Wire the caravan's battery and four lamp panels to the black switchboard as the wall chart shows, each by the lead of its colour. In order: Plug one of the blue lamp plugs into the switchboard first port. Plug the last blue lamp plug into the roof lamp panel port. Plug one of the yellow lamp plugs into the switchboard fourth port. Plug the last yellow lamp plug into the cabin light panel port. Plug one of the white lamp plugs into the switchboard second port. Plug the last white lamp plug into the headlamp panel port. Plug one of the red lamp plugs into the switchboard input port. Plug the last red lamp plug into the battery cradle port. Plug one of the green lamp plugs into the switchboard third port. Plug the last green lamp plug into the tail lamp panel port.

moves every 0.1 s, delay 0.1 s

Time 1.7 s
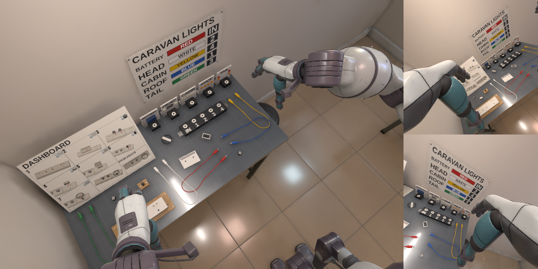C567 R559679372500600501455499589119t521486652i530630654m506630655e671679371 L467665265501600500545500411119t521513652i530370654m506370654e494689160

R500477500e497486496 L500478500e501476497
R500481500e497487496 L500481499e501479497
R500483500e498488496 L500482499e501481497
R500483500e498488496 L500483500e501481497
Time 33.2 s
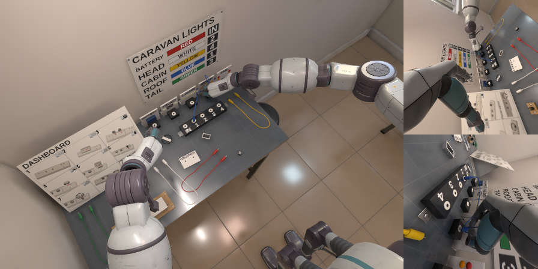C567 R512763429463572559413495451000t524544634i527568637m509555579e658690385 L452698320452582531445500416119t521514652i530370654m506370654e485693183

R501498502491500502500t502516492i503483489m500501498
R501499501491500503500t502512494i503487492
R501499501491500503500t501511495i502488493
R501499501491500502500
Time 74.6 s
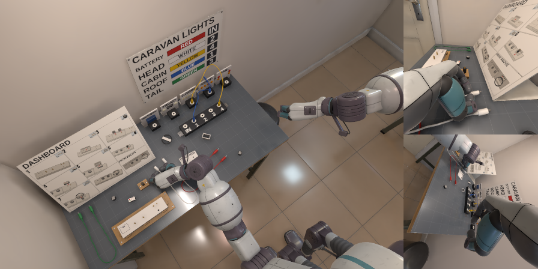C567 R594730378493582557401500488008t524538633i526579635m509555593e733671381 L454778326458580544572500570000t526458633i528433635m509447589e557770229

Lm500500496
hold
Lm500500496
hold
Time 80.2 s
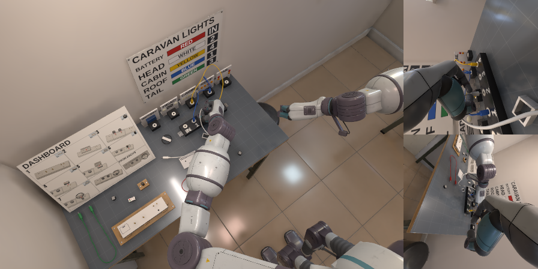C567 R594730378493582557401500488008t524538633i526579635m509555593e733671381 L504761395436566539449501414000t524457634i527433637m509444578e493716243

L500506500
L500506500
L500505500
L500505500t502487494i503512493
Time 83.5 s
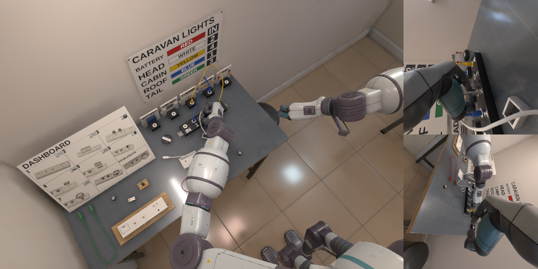C567 R594730378493582557401500488008t524538633i526579635m509555593e733671381 L504767394436566539449502414001t524458632i527427634m509445588e495718242

Lt500502501i500498501m500501502
Lm500500501
Lt500499500i500501500
hold
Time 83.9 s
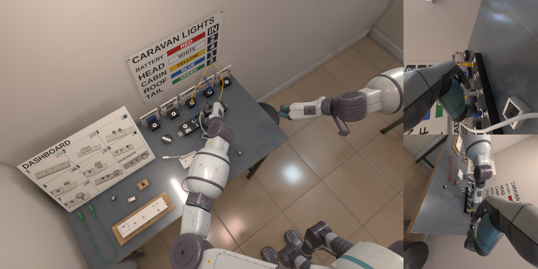C567 R594730378493582557401500488008t524538633i526579635m509555593e733671381 L504766394436566539449502414010t524463634i526421636m509445592e495718242

L501500500
L507496496
L513490492
L516481490496505501500
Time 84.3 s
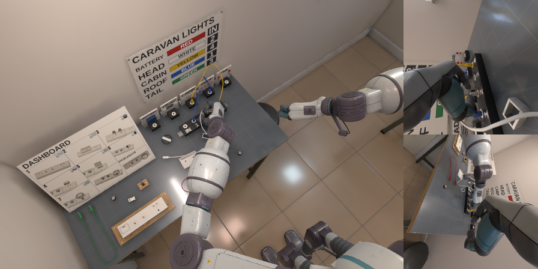C567 R594730378493582557401500488008t524538633i526579635m509555593e733671381 L505766393436566539449502414008t524462633i526421635m509445593e495718242

L515474491491510502500
L512471494486515503500
L508475495482518504500
L500478492480520504500
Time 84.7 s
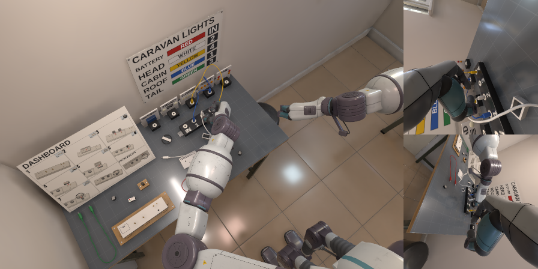C567 R594730378493581558401500488008t524538633i526579635m509555593e733671381 L511756389439568540438490422008t525462633i526421635m509445593e489708243

L492484486479520504500
L486489481479520504500
L484494479480520504500
L483498479480520504500
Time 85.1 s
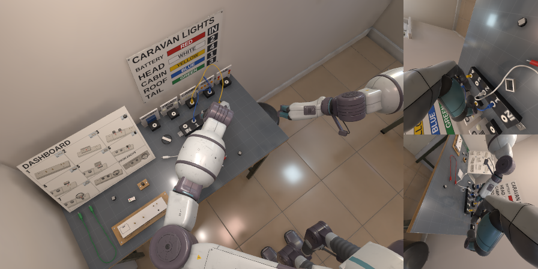C567 R594730378493582557401500488008t524538633i526579635m509555593e733671381 L509749384444574537421466449008t524462633i526421635m509445593e483690247

L483500480480520504500
L482501481479520504500e500481514
L482502481479519504500
L482502481480519505500
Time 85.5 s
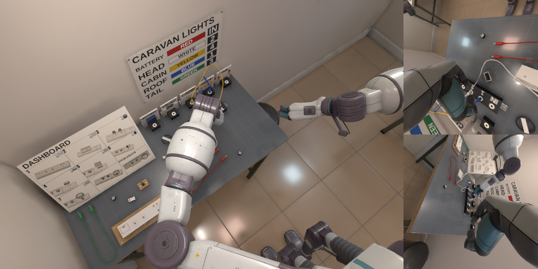C567 R594730378493582558401500488008t524538633i526579635m509555593e733671381 L502749374449580532414451486008t525462633i526421635m509445593e482682250

L482504480480520505500
L481504480479520505500
L482505480479519505500
L483505480480519506500
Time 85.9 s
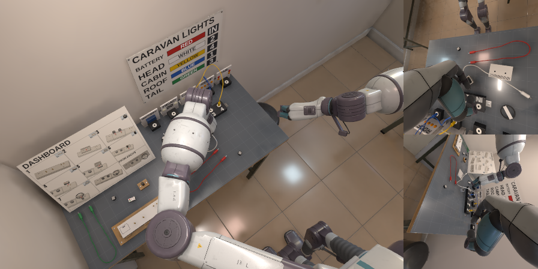C567 R594730378493582557401500488008t524538633i526579635m509555593e733671381 L494751365452584524420447526008t525462633i526421635m509445593e483677256

L482505481480520506500
L482506481480520506500e505491518
L482507480480519506500
L483508481480520506500
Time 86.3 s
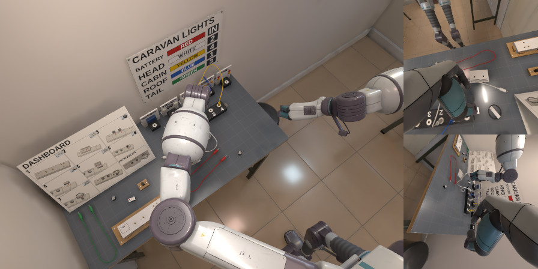C567 R594730378493582557401500488008t524538633i526579635m509555593e733671381 L487753357451586515437453562008t524462633i526421635m509445593e485674262

L483509482480520506500
L483512482480520506500e506494515
L484514484480520506500e507486519
L485517487480520506500e510482525
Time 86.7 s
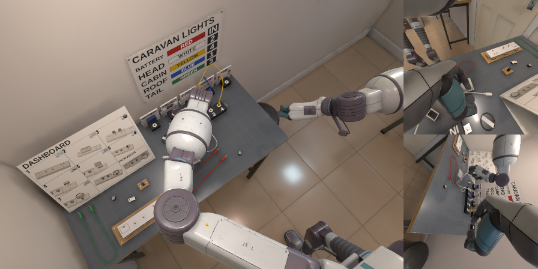C567 R594730378493582557401500488008t524538633i526579635m509555593e733671381 L479758348447585506463471588008t524462633i526421635m509445593e487672268

L488521490481519506500e513489526
L491522495484516505500e513501523
L494523498487513504500
L495524499
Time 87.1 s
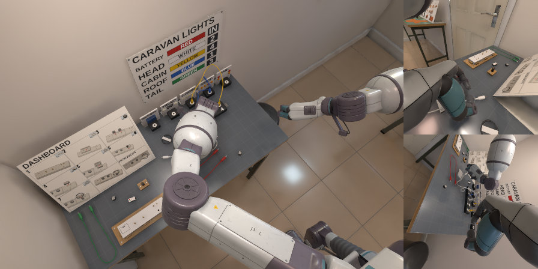C567 R594730379493581558401500488008t524538633i526579635m509555593e733671381 L473765343441581500491494599008t525462633i526421635m509445593e491668277

L495520500498502501500
L497512500
hold
hold
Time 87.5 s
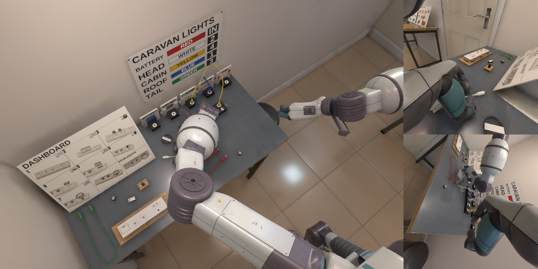C567 R594730378493582557401500488008t524538633i526579635m509555593e733671381 L472774343440580498497500600008t524462633i526421635m509445593e494673280

hold
L494503499500497500500
L487505498500494500500
L484507498
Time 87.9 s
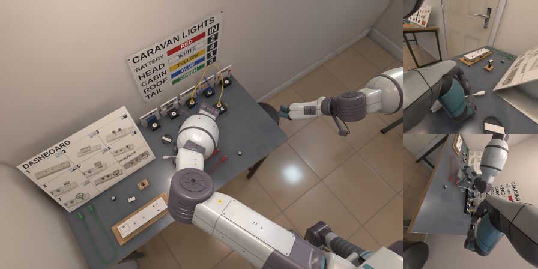C567 R594730378493582557401500488008t524538633i526579635m509555593e733671381 L471774343440580497495500600008t524462633i526421635m509445593e494674280

L486508499
L492510499500500500500
L497509500
L500505500
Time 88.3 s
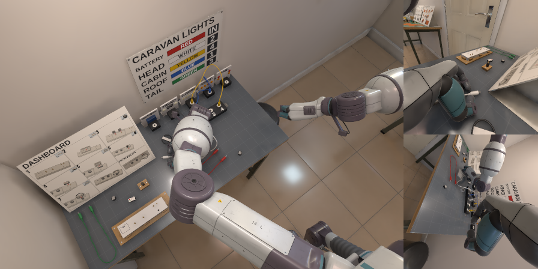C567 R594730378493582557401500488008t524538633i526579635m509555593e733671381 L465778342440580495491500600008t524462633i526421635m509445593e495677281

hold
Lt499501500
hold
hold
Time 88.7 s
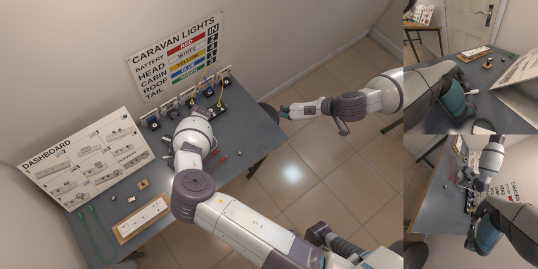C567 R594730378493582557401500488008t524538633i526579635m509555593e733671381 L465779342440580495491500600008t525462633i526421635m509445593e495677281

L500503500
L500505500
Lt498501501
hold
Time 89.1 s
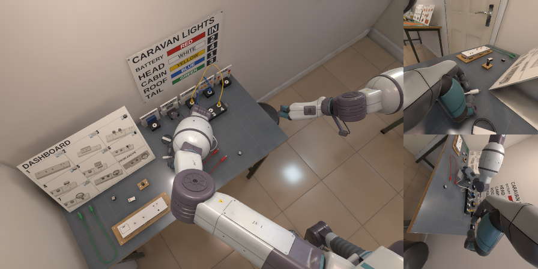C567 R594730378493582557401500488008t524538633i526579635m509555593e733671381 L465779342440580495491500600008t525462633i526421635m509445593e495678281

hold
Li499500501
Lt499498501i500502501
Lt499496501i500504501
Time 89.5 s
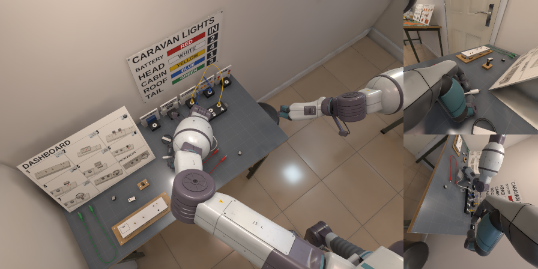C567 R594730378493582557401500488008t524538633i526579635m509555593e733671381 L465779342440580495491500600008t525462633i526422635m509445593e495678281

Li500505500
Lt499496500i501505500
L499505500t499496500i501505500
Li500505500
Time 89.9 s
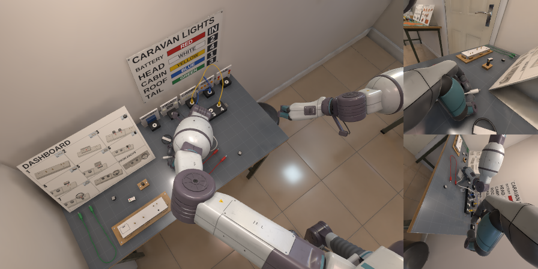C567 R595730378493582557401500488008t524538633i526579635m509555593e733671381 L465779342440580495492500600004t526460633i527426635m509445593e495678281

Lt498497500i500505500
Lt498496500i500505500
Lt498496500i501505500
Lt498500500i500501500
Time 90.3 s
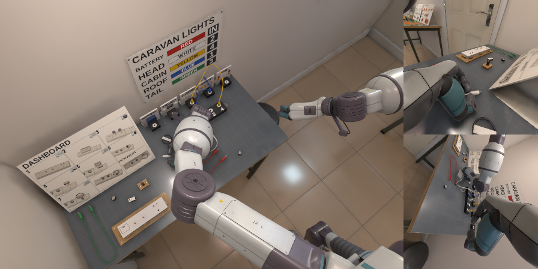C567 R595730378493582557401500488008t524538633i526579635m509555593e733671381 L465779342440580495492499600000t526458633i527431636m509445593e495678281

Lt499496498i501503498m500500499
Lt499495498i501505498m500501496
Lt499494498i501505498
Li501506497m500500496
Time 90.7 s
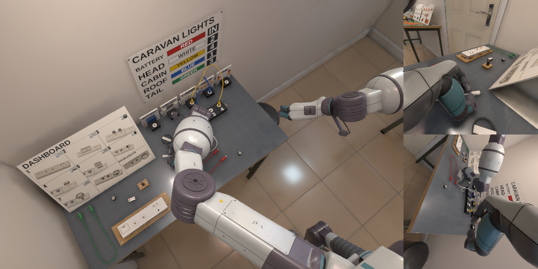C567 R594730378493582557401500488008t524538633i526579635m509555593e733671381 L465779342440580495491499600000t526457633i528432635m509445591e495678281

Lt499493497m500500496
hold
Lt499492497i501507496m500500496
L499500499t499491497i501508496m500500496
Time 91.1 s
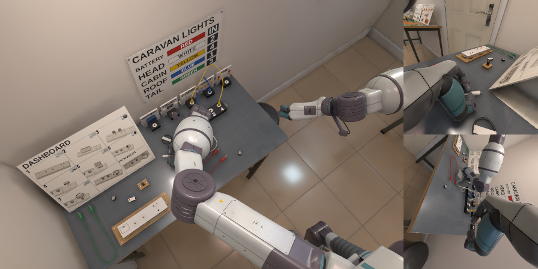C567 R594730378493582557401500488008t524538633i526579635m509555593e733671381 L465779342440580495491500600000t526457633i528432636m509446586e495678281

L499489499500499500500t499491496m500500496e497490498
L499478500503496499500t500490496i502509495m500500496e493483493
L499471502509491496500t500491496i502508495m500499497
L499472502515485493500t500490495i502509494
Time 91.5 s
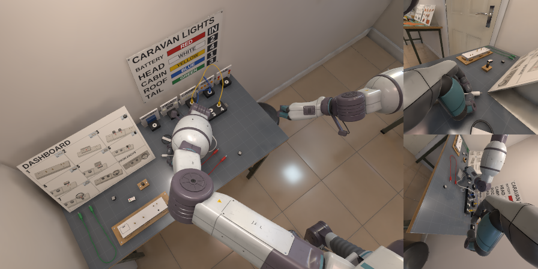C567 R594730379493582557401500488008t524538633i526579635m509555593e733671381 L465774342440580495489498599000t525457634i527432636m509446581e493674280

L498471506518482492500m500499499
L497471509519481492500
L497472511519481491500
L497472513520481491500e488488477
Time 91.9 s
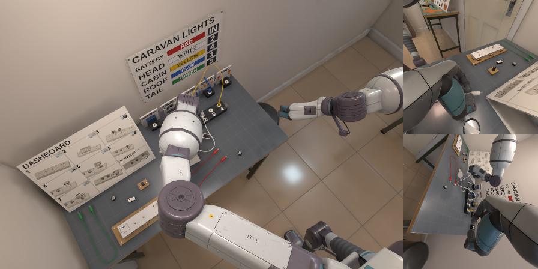C567 R594730378493582557401500488008t524538633i526579635m509555593e733671381 L465762345449586502465477591000t525457634i527432636m509444579e487668270

L498472516520481491500
L498474519520481491500
L498480523520481491500
L497485526520480492500
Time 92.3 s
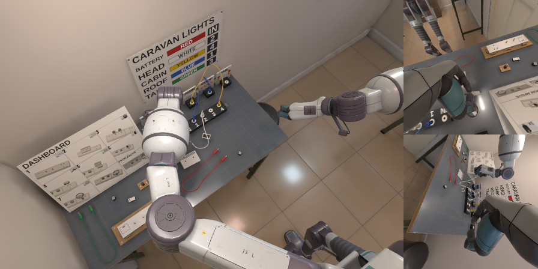C567 R594730378493582557401500488008t524538633i526579635m509555593e733671381 L465750352458590514438460567000t525457634i527432636m509444579e483664261

L498490529520481492500
L499493530520481491500e496506489
L500496531520481491500e497508489
L500499531521481492500e497512487
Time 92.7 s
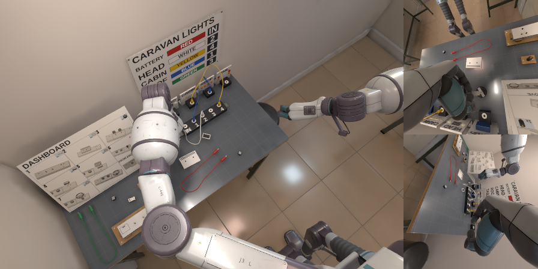C567 R594730378493582557401500488008t524538633i526579635m509555593e733671381 L464745365462589527417455533000t525457634i527432636m509444579e481666256

L501501531521481492500e498514485
L503502530521481492500e497516485
L505503530521481492500e498518484
L508504529521481492500e498518483
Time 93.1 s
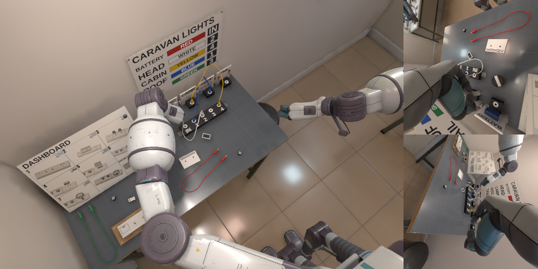C567 R594730378493582557401500488008t524538633i526579635m509555593e733671381 L465744379462583541408461495000t525457634i527432636m509444579e480671252

L512505528522481493500e499519483
L513511524521481493500e500522482
L510517520521482492500e501523483
L505524515521483493500e501524485
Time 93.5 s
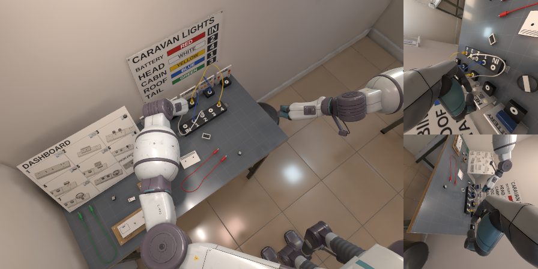C567 R594730378493582557401500488008t524538633i526579635m509555593e733671381 L469746391457574552411477459000t525457634i527432636m509444579e480679246

L501526510518485494500e502522487
L499525505514489495500e503520491
L498523504508494498500
L498521502
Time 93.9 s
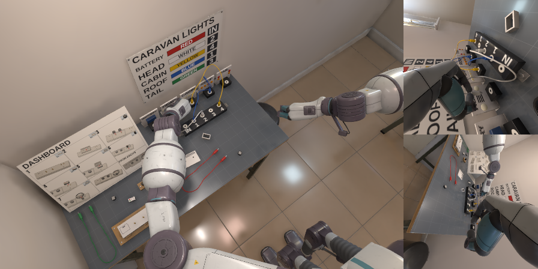C567 R594730378493582557401500488008t524538633i526579635m509555593e733671381 L469756397452566558422498438000t525457634i527432636m509444579e481687242

L499512502t500492497i501508496m500500499
Lt500495498i501505498
hold
Li501506497
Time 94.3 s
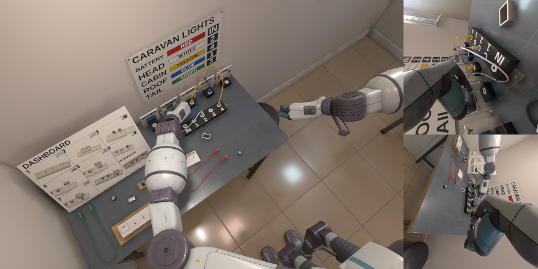C567 R594730378493582557401500488008t524538633i526579635m509555593e733671381 L469761397451564559423500436000t525457634i527432636m509444578e482691243

L501501500501500499500t500493497i501507496m500500501
L502501501503500497500t501490495i502510494
L502502501504500497500t501489495
L501501500503500498500
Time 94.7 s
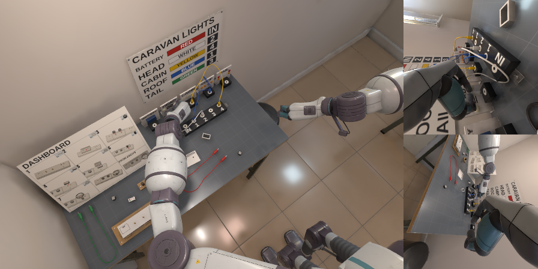C567 R594730378493582557401500488008t524538633i526579635m509555593e733671381 L469761398452564560423503436000t524456634i527432636m509444579e483693242

L501500500
hold
hold
hold
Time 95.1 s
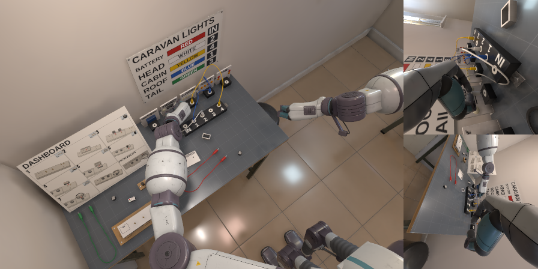C567 R594730378493582557401500488008t524538633i526579635m509555593e733671381 L470761398453563562423506436000t525456634i527432636m509444579e483695241

L499501499502500498500
L497502499503500496500
L498505499t501488494i502512493m500500499
L499505500t501489495i502511494
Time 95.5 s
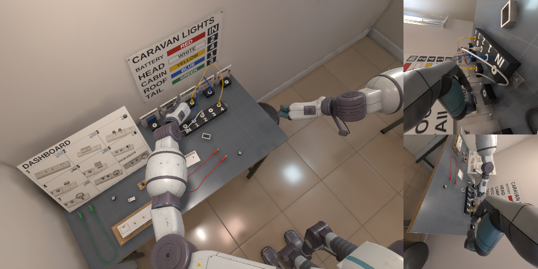C567 R594730378493582557401500488008t524538633i526579635m509555593e733671381 L469762398455564563423509436000t525456634i527432636m509444579e484698240

L500506500
L500506500
L500505500
L500506499t501488494i502512493
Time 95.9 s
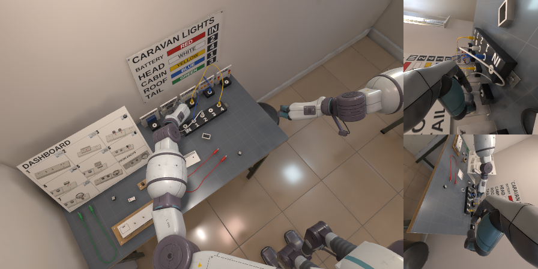C567 R594730378493582557401500488008t524538633i526579635m509555593e733671381 L469764398456563564423510437000t524456634i527432637m509444578e485700240

Lt502486493i503514492
Lt502484492i503516490
Lt503483491i504518489
Lt503481490i504519487
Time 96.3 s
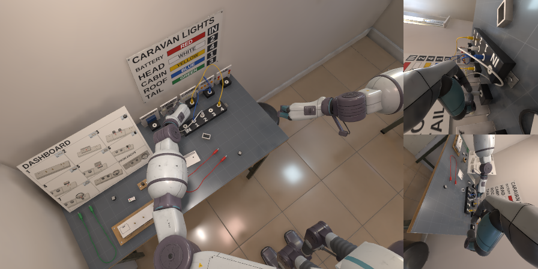C567 R594730378493582557401500488008t524538633i526579635m509555593e733671381 L469764398456563564423510436000t524456634i528432637m509444578e485701240

Lt503479488i504521485
hold
Li505521486
L499504500
